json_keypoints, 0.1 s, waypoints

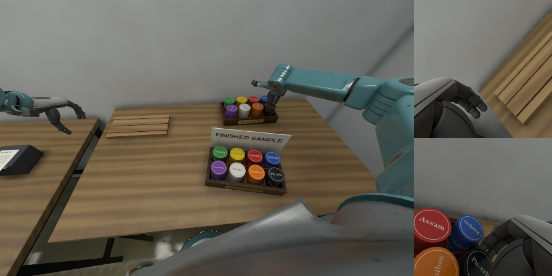R 549 -508 81, 1 -1 -100, 50 -87 2, 46, tips 14 16 124, 21 77 125, 4 77 125. L 656 317 144, 0 0 -100, -92 38 0, 65, tips 15 -7 125, 22 -87 125, 4 -86 125. Base. Head -20 51. Camera 138 -25 516, 59 -22 -78, -35 -94 0
{"right": {"points": [547.8, -506.3, 200.5, 532.2, -479.4, 80.0, 565.2, -536.6, 81.1], "thumb": [13.9, 16.4, 124.2], "index": [20.6, 77.4, 125.1], "middle": [3.8, 77.5, 124.9]}, "left": {"points": [656.4, 317.2, 263.8, 617.3, 332.8, 143.7, 695.4, 300.6, 143.8], "thumb": [15.3, -6.8, 124.6], "index": [21.6, -86.7, 125.5], "middle": [4.2, -86.0, 125.3]}, "base": [0.0, 0.0, 0.000], "head": [-0.352, 0.898]}

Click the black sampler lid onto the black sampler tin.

{"right": {"points": [545.9, -505.6, 184.5, 533.9, -485.0, 64.1, 559.7, -529.7, 65.0], "thumb": [17.7, 52.3, 114.1], "index": [20.0, 52.7, 119.2], "middle": [4.4, 64.9, 122.0]}, "left": {"points": [656.5, 316.8, 263.8, 618.2, 332.5, 143.4, 696.5, 300.2, 144.1], "thumb": [15.3, -6.9, 124.6], "middle": [3.3, -86.9, 125.3]}, "base": [-0.2, -0.7, 0.000], "head": [-0.348, 0.898]}
